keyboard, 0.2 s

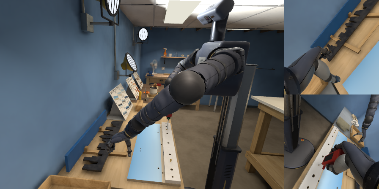R 230 418 1058, 1 100 1, -10 1 -99, 36, tips 15 20 124, 20 71 125, 4 71 125, -12 71 121, -28 67 109. L -91 490 655, 0 100 0, 91 0 -42, 84, tips 15 3 124, 21 -96 125, 4 -96 125, -13 -97 122, -28 -97 106. Base. Camera 614, 1 27 96, 100 -4 0

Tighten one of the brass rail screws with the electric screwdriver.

R> x15
